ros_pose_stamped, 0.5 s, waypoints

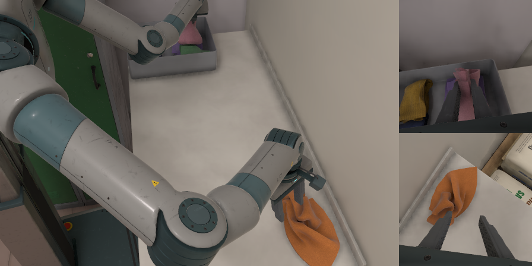R 633 -407 158, 20 -4 -98, -92 -35 -18, 60. L 655 591 140, 9 65 -76, 99 -14 0, 22. Base. Camera 258 -855 1029, 20 65 -73, 95 -30 -1
right_pose: {position: {x: 0.6328, y: -0.4074, z: 0.1582}, orientation: {x: -0.815, y: 0.570, z: -0.095, w: 0.044}}
right_gripper: {position: 0.0598}
left_pose: {position: {x: 0.6551, y: 0.5911, z: 0.1396}, orientation: {x: -0.709, y: -0.614, z: -0.262, w: 0.228}}
left_gripper: {position: 0.0216}
base: {forward: 0.0000, left: 0.0000, turn_left: 0.000}

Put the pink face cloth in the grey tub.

right_pose: {position: {x: 0.6325, y: -0.4073, z: 0.1581}, orientation: {x: -0.814, y: 0.570, z: -0.096, w: 0.044}}
left_pose: {position: {x: 0.6552, y: 0.5890, z: 0.1306}, orientation: {x: -0.707, y: -0.612, z: -0.269, w: 0.234}}
left_gripper: {position: 0.0194}
base: {forward: 0.0000, left: -0.0001, turn_left: 0.000}
